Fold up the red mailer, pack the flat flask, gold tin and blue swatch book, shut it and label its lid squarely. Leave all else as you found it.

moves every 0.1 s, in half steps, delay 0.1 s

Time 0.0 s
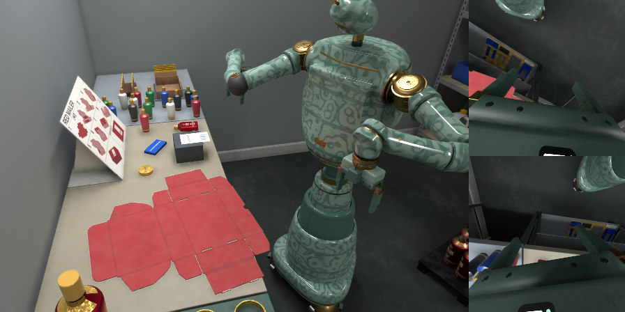C534 R501687661500600500557500418110e504637587 L588667439500600500557500418110e659626434

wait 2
R500498500500498500500
R500498500502494500500
R500498500502490500500
R500498500504486500500
R498496500506480497500e507510491
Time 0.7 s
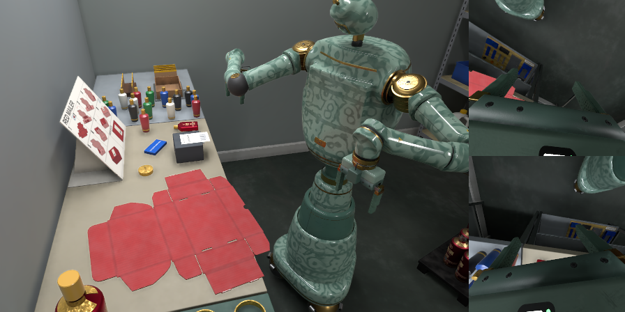C534 R501687661500600501561501421110e504637587 L588667439500600500557500418110e659626434

R498496500506476497500
R498496500506472497500e507514491
R498494500508468497500
R498494498508464497500e511516485
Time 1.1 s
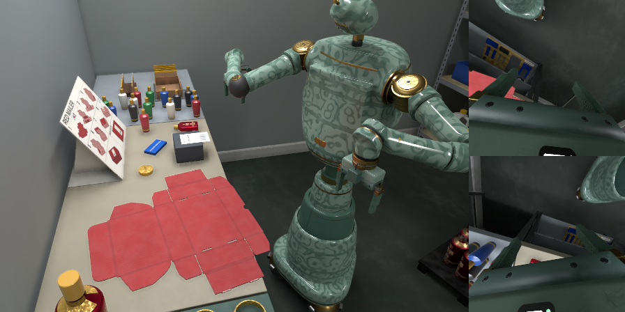C534 R501686661502600506574503433110e505639584 L588667439500600500557500418110e659626434

R496494498510460495500 L502498500
R496494498509456493500e514518483
R494492497509452493500
R493492495511448491500e518520478
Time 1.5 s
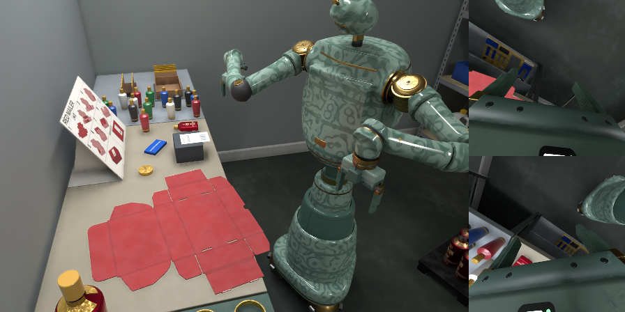C534 R500685660503599513591503459110e508642581 L588667439500600500557500418110e659626434

R493492493511444491500e522524478
R493492491511440489500e524526478
R491492489513436487500e526522476
R491494487513432485500e528524473
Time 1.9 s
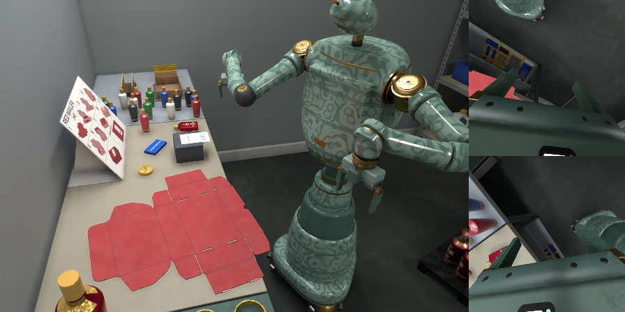C534 R498683658503597522600497500110e513647576 L588667439500600500557500418110e659626434

R491492485512430483500e528524475
R488492483512428483500e530526475
R484492479514424481500e534526475
R478490478514420483500e536526477
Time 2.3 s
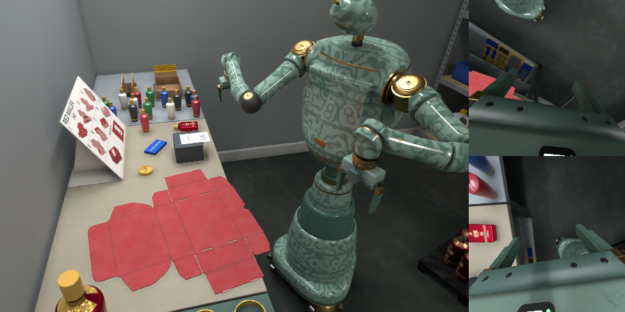C534 R496682655500595532586483548110e520652570 L588667439500600500557500418110e659626434

R465484473515416487500e539530482
R441472465516412499500e539538492
R405452448518404518500e539548507
R375428423517398537500e534554525
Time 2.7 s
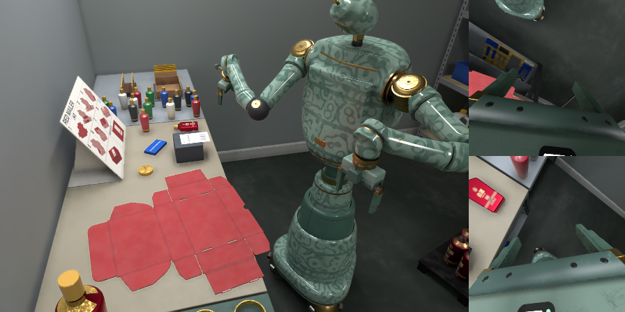C534 R486677648483590539541471586110e528660569 L588667439500600500557500418110e659626434

R368404394514398549500e526554540
R379382364513398557500e518548547
R407366340513402559500e513540551
R443366333517412557500e509538559
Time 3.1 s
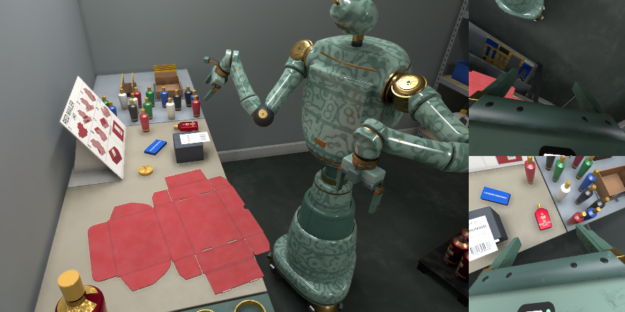C534 R461657624433572517485464592110e531669577 L588667439500600500557500418110e659626434

R476392364522438544500e509540576
R490438433527482530500e509542594
R490470499526522524500e514538605
R489482531525542528500e518532609
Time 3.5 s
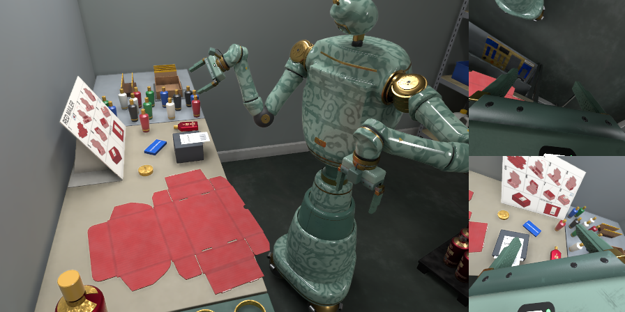C534 R455639602414550504470442576110e533677595 L588667439500600500557500418110e659626434

R493478531524542538500e522524608
R499474510524532546500e524518608
R505476486525518552500e526508610
R512482459523502556500e528500610
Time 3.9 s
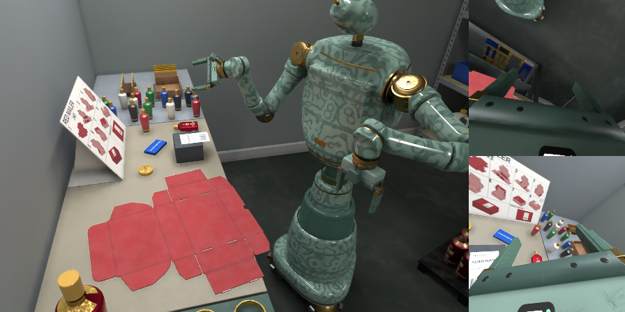C534 R454635606409521535508426567110e538681617 L588667439500600500557500418110e659626434

R522498436521484554500e528492608
R532516413520466548500e526482608
R547542393518450543500e526472608
R564566382517436533500e523464602
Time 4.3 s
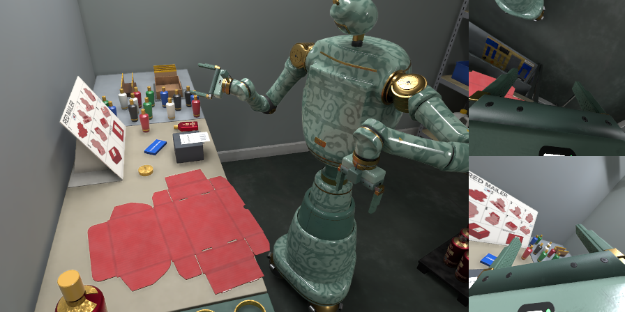C534 R459636591404482521527423558110e543678638 L588667439500600500557500418110e659626434

R579578372518422524500e518458593
R577562373524420522500e508462568
R554524385530430525500e497474534
R527488399535446531500e488490505
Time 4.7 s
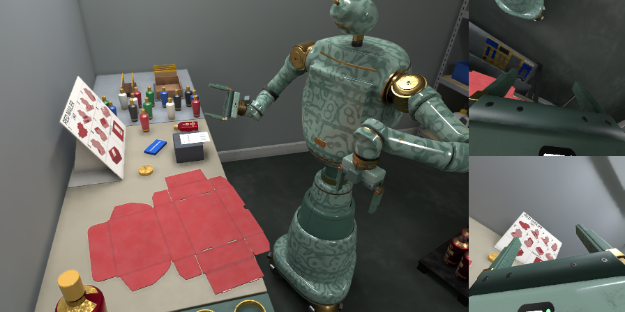C534 R474650565412466467511418556110e545672651 L588667439500600500557500418110e659626434

R510472413537458533500e483498489
R505474421539462533500e482502484
R504484431541466528500e482502484
R501496442545470526500e482502484
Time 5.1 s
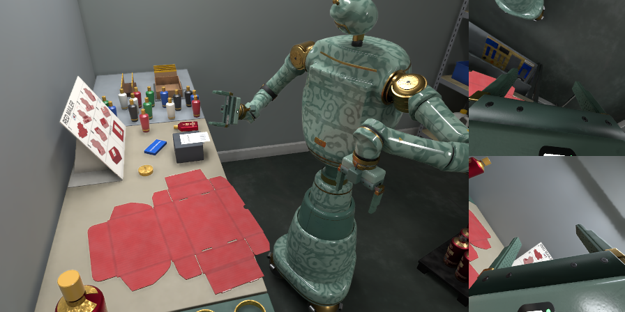C534 R477647547436463433515408536110e542672648 L588667439500600500557500418110e659626434

R497510450546472524500e482502484
R494522460546474520500e482502482
R489534471548478516500e482502482
R484540481549480512500e484502481
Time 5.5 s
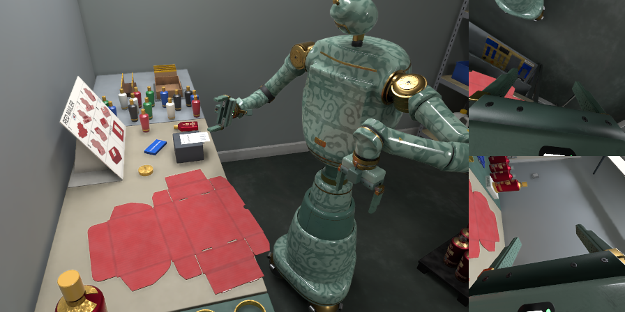C534 R477651537456480413524403509110e539673645 L588667439500600500557500418110e659626434

R481548494549484510500e484500481
R478554504549486508500e486500483
R477560514551488505500e484500481
R478556520550490501500e482498482
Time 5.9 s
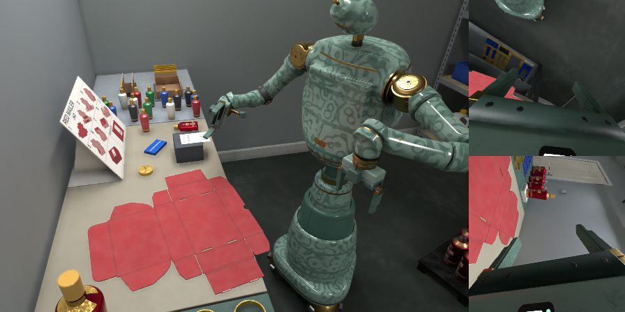C534 R473662537467510406531407479110e536673641 L588667439500600500557500418110e659626434

R488548519550488499500e474492482
R508528503548480500500e458480484
R541500482544468500500e438460486
R568480470542460500500e427442491
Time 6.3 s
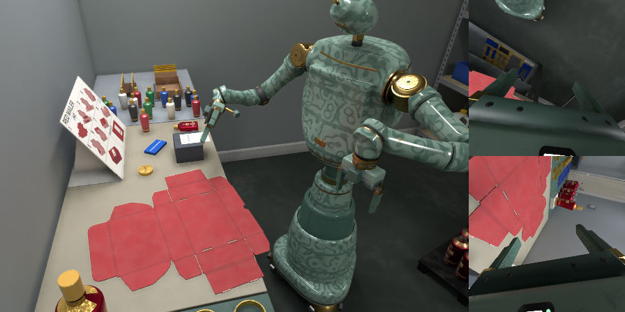C534 R473670539477541412536419453110e529669637 L588667439500600500557500418110e659626434

R580476477540460498500e425430497
R578482493540464498500e434428504
R568492514540470500500e444426507
R557498531542476502500e453426510
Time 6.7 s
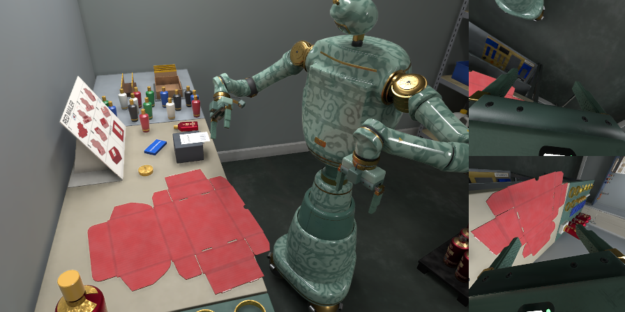C534 R488665535499565424549434443110e515655637 L588667439500600500557500418110e659626434

R546504544542480502500e461426514
R537506553542486502500e469432515
R528506562540490502500e477436516
R520506566538492503500e484442518
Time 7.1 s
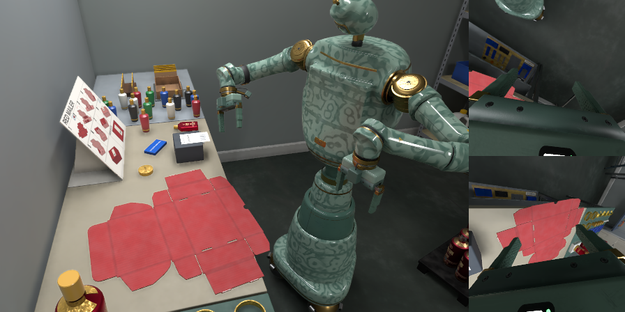C534 R496666544505584446557453432110e509641640 L588667439500600500557500418110e659626434

R514506569536494503500e490446519
R512504567534498503500e492448519
R508502566530500503500e496454518
R506500564528502501500e500460518
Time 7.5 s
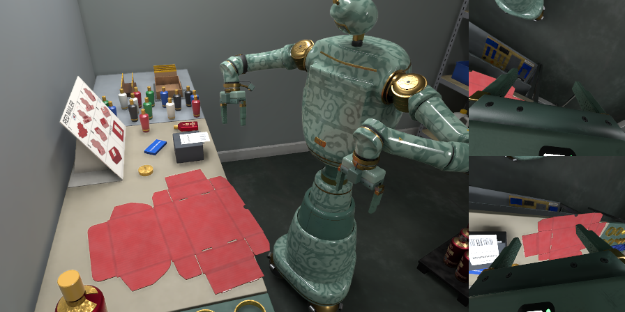C534 R498667558504595469560473425110e507630645 L588667439500600500557500418110e659626434

R504498562526502502500e502464518
R503498556524502502500e501468514
R503498552520502502500e506474518
R502496546518502502500e505476516
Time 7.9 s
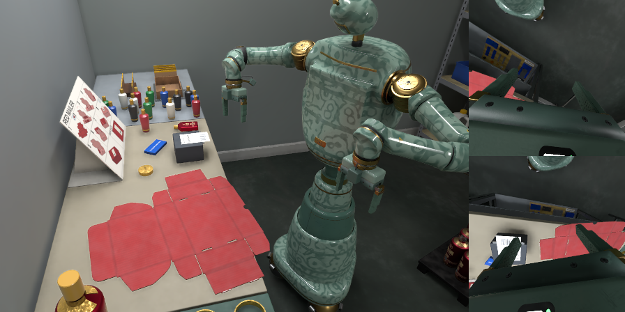C534 R499666570502599486559488420110e508624648 L588667439500600500557500418110e659626434

R502496540516504501500
R503498534514502501500
R503496530510502501500
R502496524508502501500
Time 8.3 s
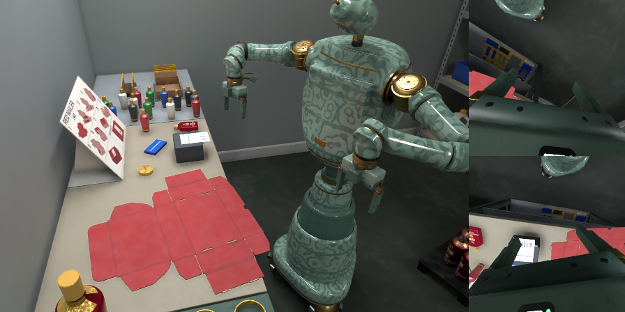C534 R499666578500600496558497418110e509621651 L588667439500600500557500418110e659626434

R502498518506502499500
R501500510
R500500504502500500500
hold
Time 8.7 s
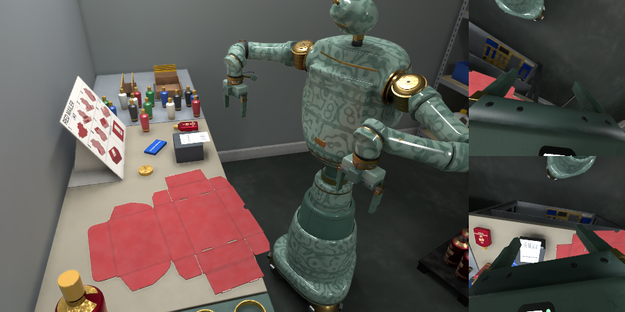C534 R499665581500600500557499418110e509620652 L588667439500600500557500418110e659626434

hold
hold
B502501499
B505502497
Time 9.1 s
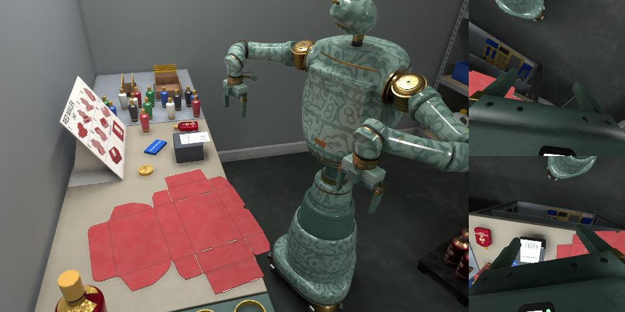C534 R499665581500600500557500418110e509620652 L588667439500600500557500418110e659626434

B509503495
B513505493
B517506491
B520507489
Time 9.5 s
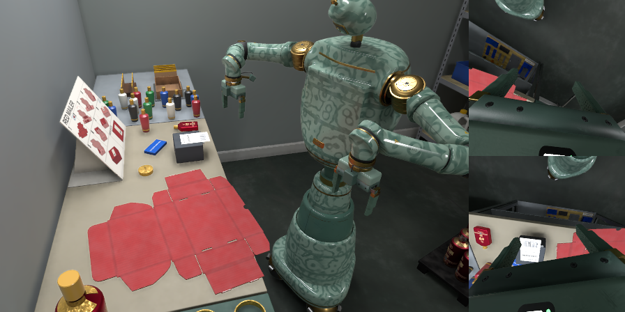C534 R497665579500600500555500417110e508620649 L582667436500600500555500417110e653626429

B523508488
B526509486
B528510485
B530511484
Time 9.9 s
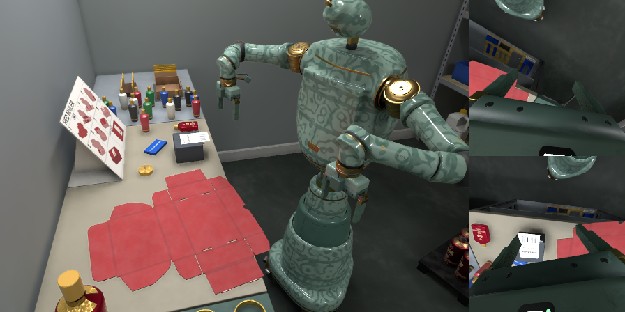C534 R491665575500600500552500415110e504620645 L571667428500600500552500414110e641626419

B531511483
R500498500 B532511483
B532511482
B532511483
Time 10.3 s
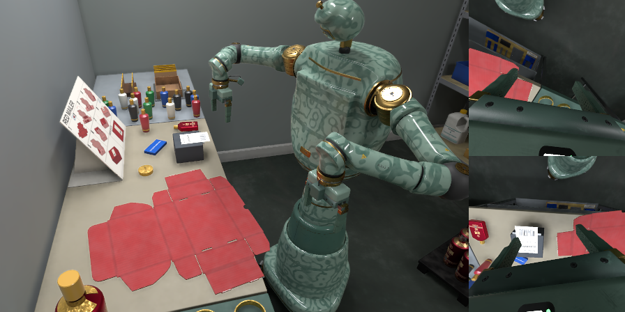C534 R483665570500600500548500412110e500620639 L556667419500600500547500412110e626626407

B532511483
B531511484
R500500500 B528510484
B526509485
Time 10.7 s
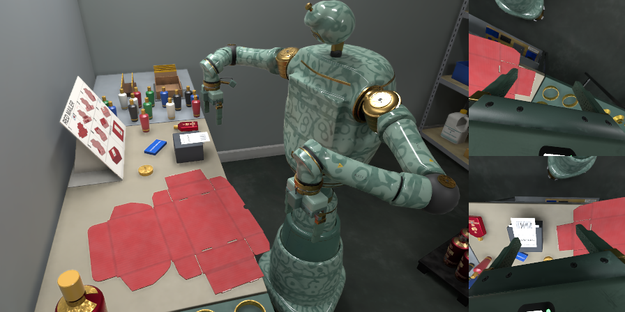C534 R475665566500600500543500410110e496620634 L541667411500600500543500410110e610626396

B524508487
B522508489
B518507491
B515506492
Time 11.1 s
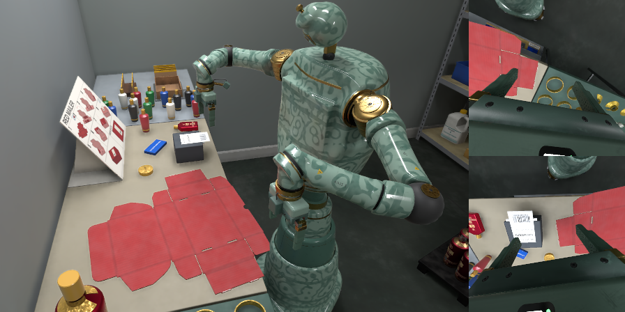C534 R469665563500600500540500408110e493620630 L530667406500600500540500408110e598626388

B511504494
B507502496
hold
hold
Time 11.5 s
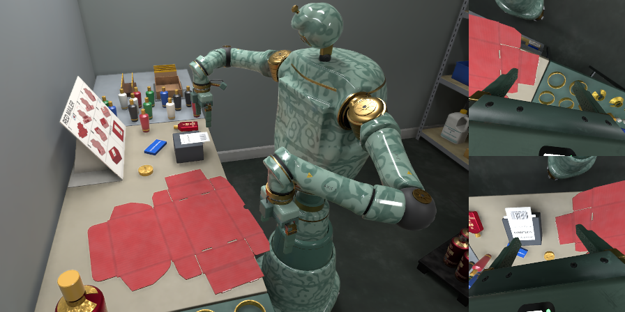C534 R467665562500600500539500408110e491620629 L526667405500600500539500408110e594626386

hold
hold
hold
hold
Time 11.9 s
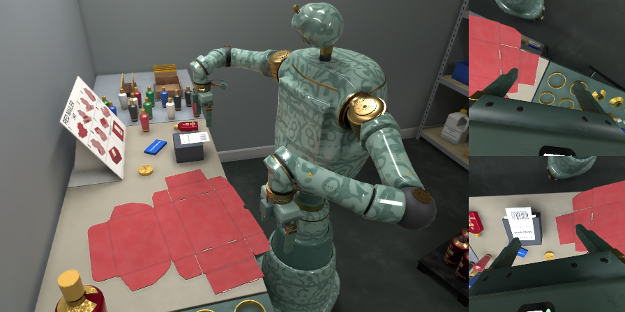C534 R468665562500600500539500408110e491620629 L526667405500600500539500408110e594626386

hold
R473506472500500500460 L472506529
R445516445500500500460 L443516557
R425522428500500500460 L422522571
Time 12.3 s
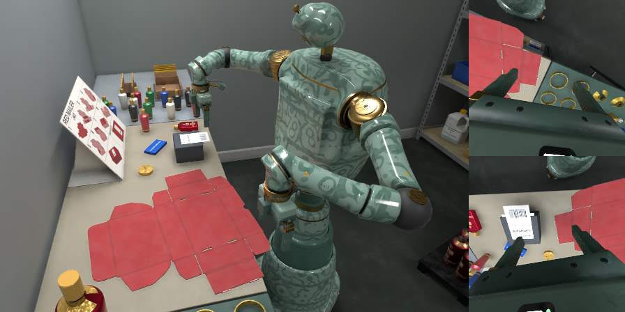C534 R463667557501600500539500408070e487622623 L521669410500600499539500408110e587628387

R423520431500500502460 L422520571
R430518432500500502460 L428516571
R434516432500500502470 L432516572e411526538
R431518430 L430518573e414528544
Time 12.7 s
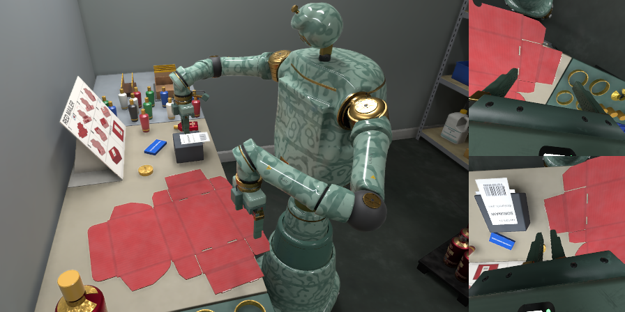C534 R448671542501600500539500408000e477626606 L505673425501600499539499408110e567633392

R427520430 L426520571
R427520430 L426520571
R427516430 L432518568
R429516430498502504500 L458510544
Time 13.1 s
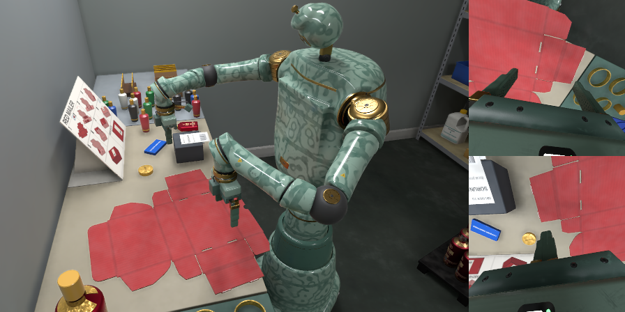C534 R433676528501600500539500408000e472629587 L490677439501600499539499408110e550637403

R434516434
R458510458
R484502483 L502500498502500502500
hold
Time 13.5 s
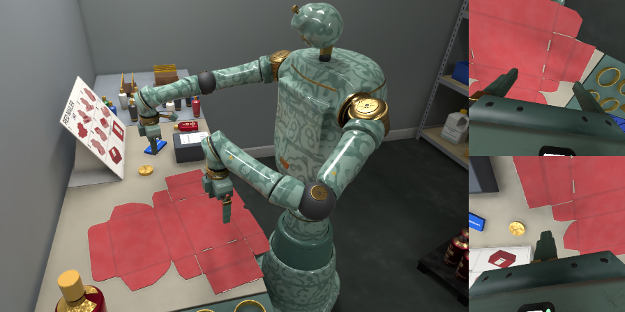C534 R424678519501600500538500408000e471629573 L487678441500600500539500408110e548637405

hold
R500500500
hold
hold
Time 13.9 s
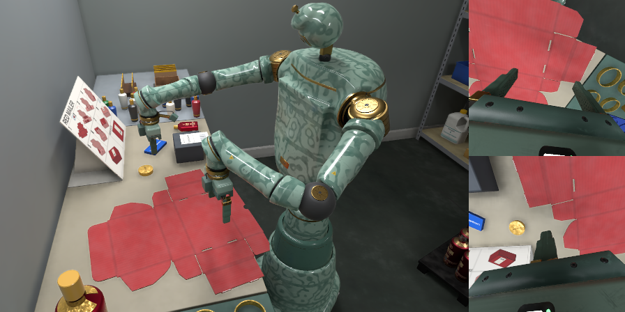C534 R424678519500600500538500408000e471630573 L487678441500600500539500408110e548637405

R502498498 L504498500
hold
hold
L500500500
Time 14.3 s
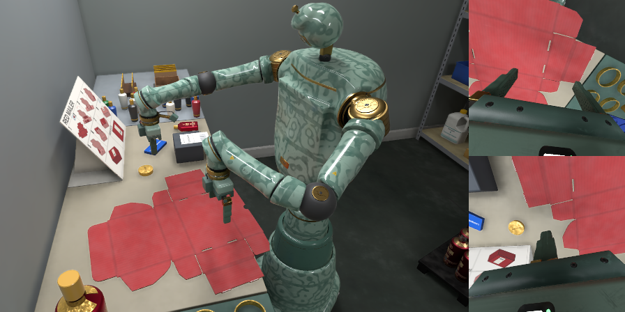C534 R424678519500600500538500408000e471630573 L488677441500600500539500408110e548637404

hold
R500504502 L500504502
R500516502e498518500 L500514500e497486488
R500532500e494532503 L500532500e494482478
R500548500e492542505 L500546498e494494478
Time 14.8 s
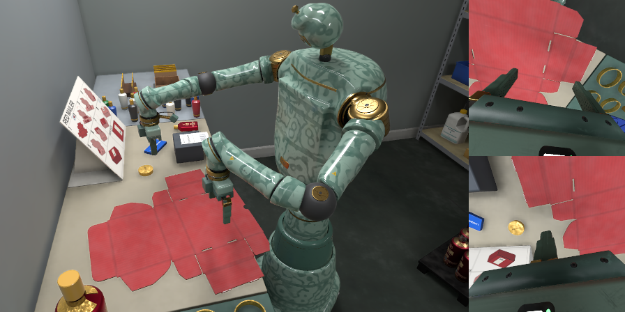C534 R424681519500600500538500408000e470633573 L488680441500600500539500408110e548636402

R500554500e492544505 L500554498e495508484
R502548500e492540505 L502546500e495514488
R502540502500500498500e490538505 L502540502e493518491
R500538502e490538505 L502538500e493520491
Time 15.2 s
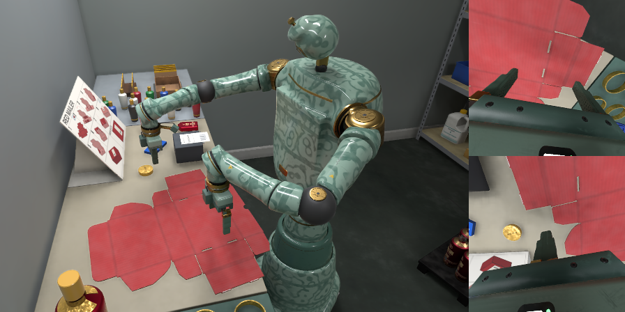C534 R424691519500600500538500408000e469642574 L487690441500600500539500408110e547638400

R500542502e491538507 L502542500e493524491
R500540500e491536507 L500540500e491522491
R502536500e489534507 L500536500e491520491
R504538500e489536509 L502536500e491520491
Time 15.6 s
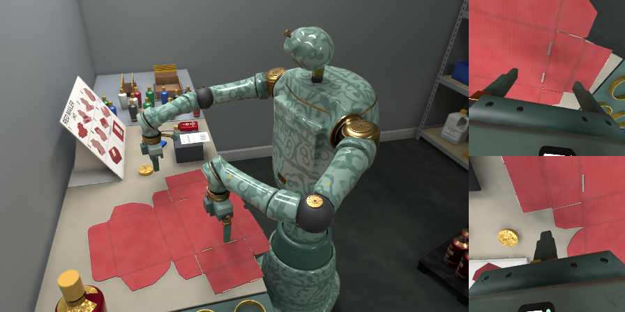C534 R424700519501600500538500408000e467650576 L487699441500600500539500408110e545643398

R502530500e487530511 L502530502e491516491
R502516500500500502500e489516509 L502518502e491504493
R502502502 L502502500e496492496
hold
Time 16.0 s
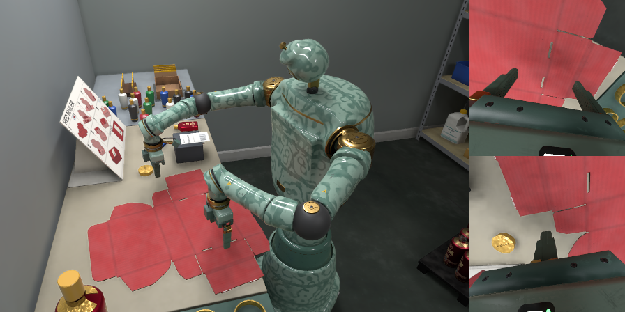C534 R424705519500600500538500408000e464653578 L487704441500600500539500408110e544644396

hold
hold
hold
R500532498 L498532502
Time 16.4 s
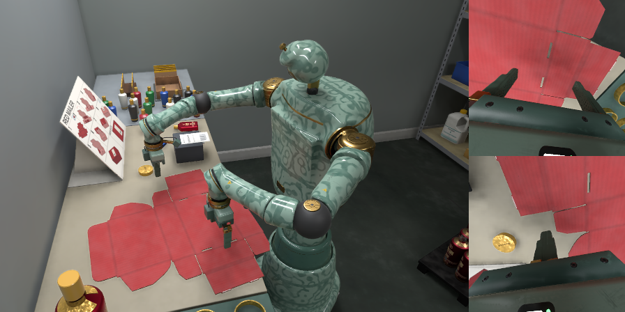C534 R424705519500600500538500408000e465653578 L488704441500600500539500408110e544644396

R502558496500498498500 L500558502
R502552496 L500552502
R500524496 L498524500
L500506502500500500500
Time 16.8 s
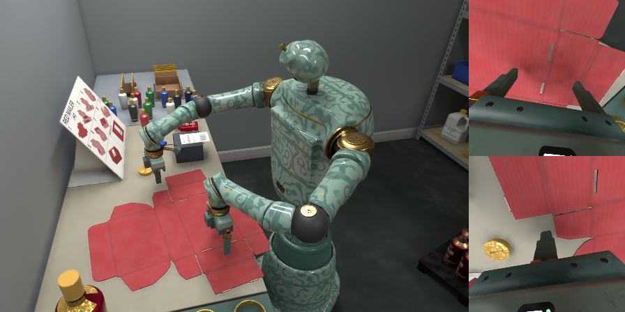C534 R424713518501600500539500408000e465658576 L487713441500600500539500408110e544649397

hold
hold
hold
hold
hold
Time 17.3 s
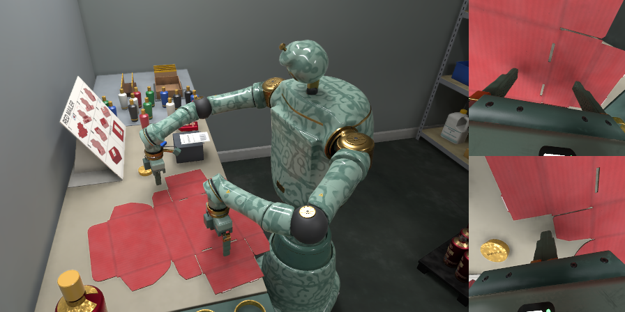C534 R424714518501600500539500408000e465658576 L487713441500600500539500408110e544649397

R502498504
L502498502
hold
hold
R500500500
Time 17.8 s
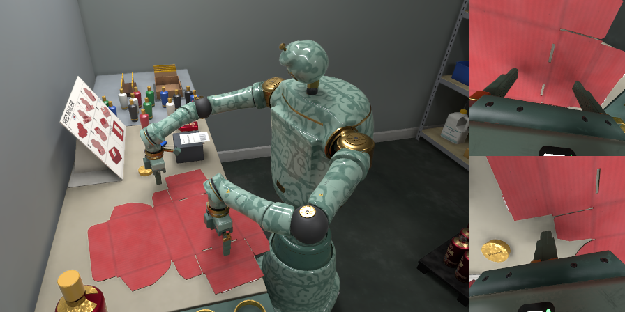C534 R424714518501600500539500408000e466658577 L487713441500600500539500408110e544649397

R500504500 L500504500
R504522502 L502520500
R506538501 L506534501
R504538500 L506534501
R502526498 L502526502
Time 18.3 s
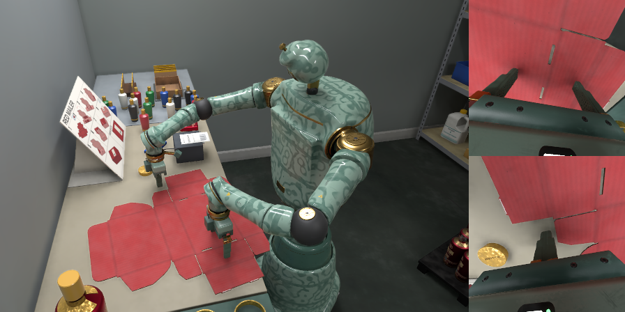C534 R425719519501600500539500408000e466661576 L488718441500600500539500408110e544652397

R502514500 L502516500
hold
hold
R505506491 L500518500
